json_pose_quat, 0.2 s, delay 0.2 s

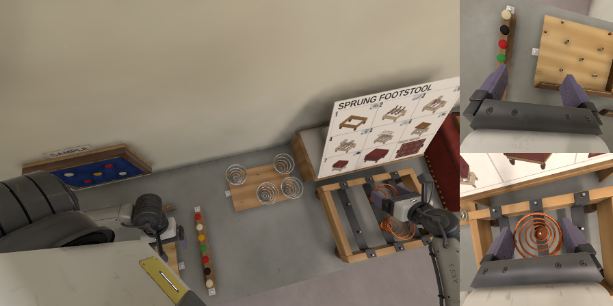R 634 -286 169, 37 49 -79, 80 -60 0, 83. L 36 155 139, -33 -47 -82, -82 57 0, 94. Base. Camera 201 36 873, 26 23 -94, 66 -75 0
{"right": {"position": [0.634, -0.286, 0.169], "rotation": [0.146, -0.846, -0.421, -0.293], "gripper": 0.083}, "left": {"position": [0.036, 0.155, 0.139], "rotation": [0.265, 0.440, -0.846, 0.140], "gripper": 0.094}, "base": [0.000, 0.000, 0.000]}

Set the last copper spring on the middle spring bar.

{"right": {"position": [0.633, -0.286, 0.168], "rotation": [0.144, -0.846, -0.421, -0.293], "gripper": 0.094}}
